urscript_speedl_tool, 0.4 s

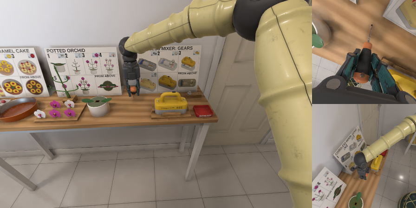R -124 398 630, -1 100 0, 98 1 22, 31. Camera 515, 0 61 79, 100 0 0

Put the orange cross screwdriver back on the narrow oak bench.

speedl(in_tool([-0.090, 0.001, 0.126, 0.00, 0.00, 0.00]), a=5)
rq_move(191)
